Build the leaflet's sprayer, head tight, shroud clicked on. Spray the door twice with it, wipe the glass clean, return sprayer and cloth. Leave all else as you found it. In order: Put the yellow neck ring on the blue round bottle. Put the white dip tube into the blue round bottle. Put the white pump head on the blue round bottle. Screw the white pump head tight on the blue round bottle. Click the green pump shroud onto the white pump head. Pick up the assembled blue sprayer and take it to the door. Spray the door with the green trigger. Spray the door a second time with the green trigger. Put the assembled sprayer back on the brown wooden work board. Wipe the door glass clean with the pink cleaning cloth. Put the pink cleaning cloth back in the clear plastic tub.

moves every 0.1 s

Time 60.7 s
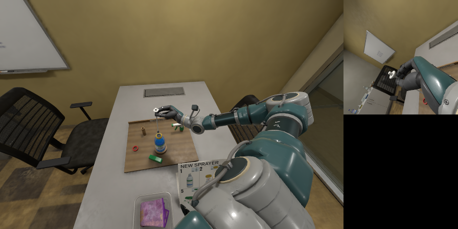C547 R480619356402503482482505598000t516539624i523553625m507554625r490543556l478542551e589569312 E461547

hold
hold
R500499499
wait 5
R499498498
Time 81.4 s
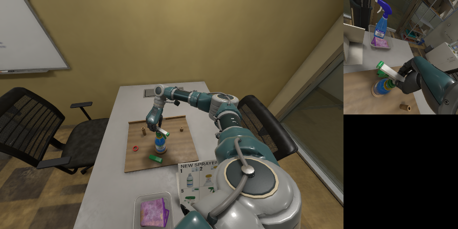C547 R479649355504600497448499415012t515533624i520561625m505560626r488559622l472556609e549585332 E461547

R500505503496500499500
R499505500
R501506498500500498500
hold
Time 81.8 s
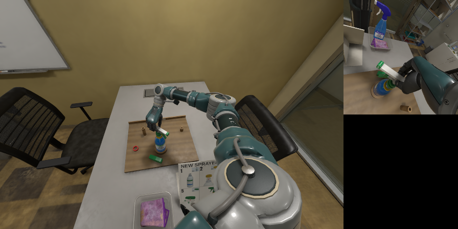C547 R479649355506600494448498415012t515533624i520561626m505560626r488559622l472556609e547586332 E461547

hold
hold
hold
R503503500498500501500
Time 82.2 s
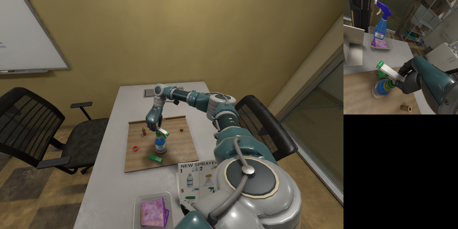C547 R479649355506600494448498415012t515533624i520561625m505560626r488559622l472556609e547586332 E461547

R505499501496500504500e502499500
R509494502494500509500e508498499
R512488503493500512500
R513484503493500513500
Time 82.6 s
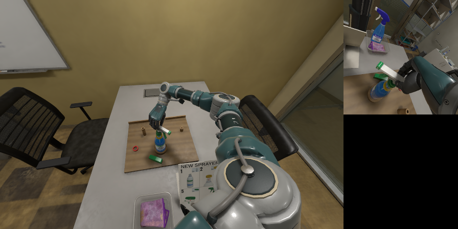C547 R482646356493599486449484415013t515532624i520560625m505560626r488559622l472556609e550585331 E461547

R512484502494500512500
R509490501496500508500
R505494500498500505500
hold
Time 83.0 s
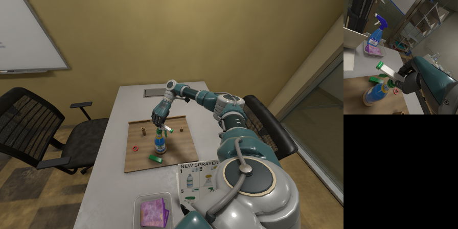C547 R485643357483597481451475416013t515532624i520560625m505560626r488559622l472556609e553585330 E461547

Rt500531487r501494497
hold
hold
hold
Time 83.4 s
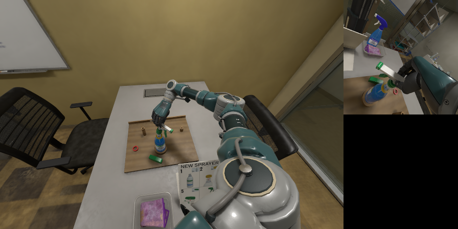C547 R485643357483597481451475416013t515532624i520560625m505560626r488559621l472556609e554585330 E461547

R500502496505500498500
R501505494508501497500r500495498
R501507494507501498500
R501508496
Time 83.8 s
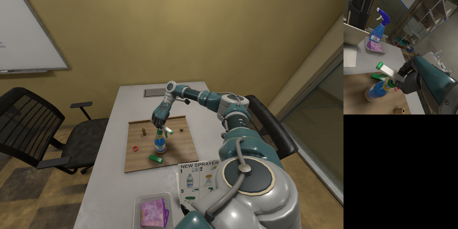C547 R485645356485598489450483415013t515532624i520560625m505560626r487559621l472556609e557584329 E461547

R499509498
R497508498
R496505498
R496503497
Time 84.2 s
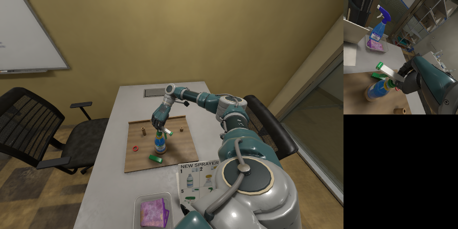C547 R484648356485598489450483415013t515532624i520560625m505560626r487559621l472556609e556586329 E461547

R497503497
R497503497
R496502497500500499500
R495502497500500498500
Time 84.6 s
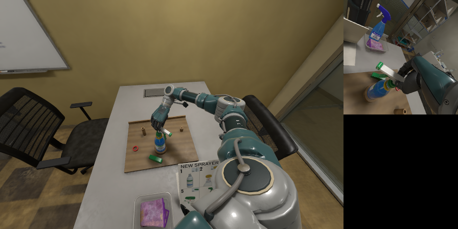C547 R483649355486598489450483415013t515532624i520560625m505560626r487559621l472556609e555587329 E461547

R493501497500500494500
R491500498501499491500
R491500499500499488500
R491501499500500487500
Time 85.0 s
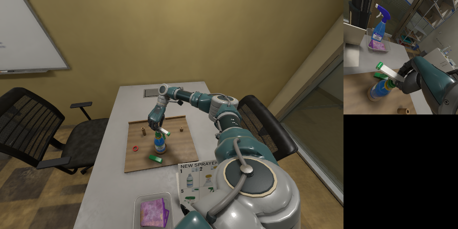C547 R480649355496599489449489415013t515532624i520560625m505560625r487559621l472556609e549586331 E461547

R493502497502500488500
R495502495505500490500
R499501493507500495500
R503499492508500501500
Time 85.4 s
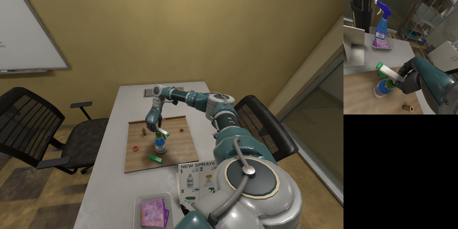C547 R479650354510599494448500415013t515532624i520560625m505560625r487559621l472556609e546585332 E461547

R506499495504500505500t501531487e515496498
R505499500499500506500
R501500504496500503500
R498500503496500500500
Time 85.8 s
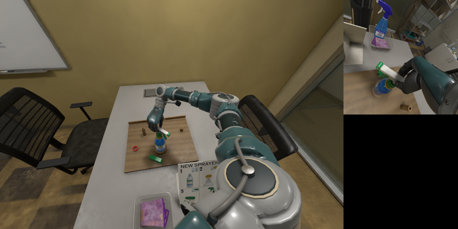C547 R480650355504600495448498414013t515532624i520560625m505560625r487559621l472556609e549585331 E461547

R498501500498500498500
R499501498
R500501497501500499500
R501501498501500500500
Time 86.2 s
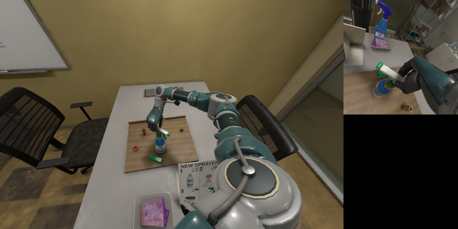C547 R480650355506600494448498414013t515532624i520560625m505560625r487559621l472556609e548585332 E461547

hold
hold
R500501498
R500502498499501500500
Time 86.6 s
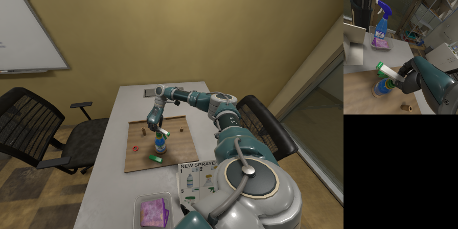C547 R480650355505600495448498414013t515532624i520560625m505560625r487559621l472556609e548585332 E461547

R501503498498502500500
R501505499498509501500
R502506498498520501500
R502506498498530501500
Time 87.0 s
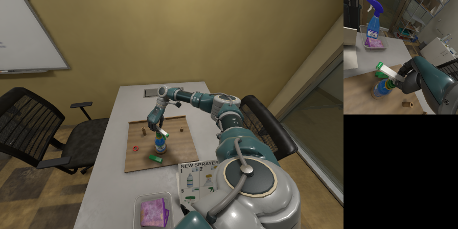C547 R480651355503600491434495425013t515532624i520560625m505560625r487559621l472556609e551586331 E461547

R502506497499537500500
R501506497499541500500e538493488
R501506497499543500500e538489487
R501506497499543500500e535486487
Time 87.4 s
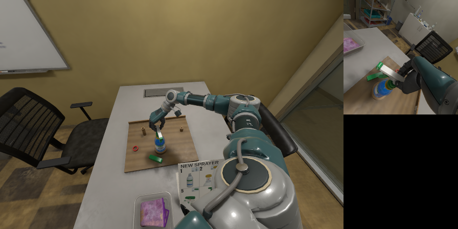C547 R479651355498600491404495472013t515532624i520560625m505560625r487559621l472556609e565582327 E461547

R501506496499543500500
R501506496500540500500
R501506496500535500500
R500506496499531500500
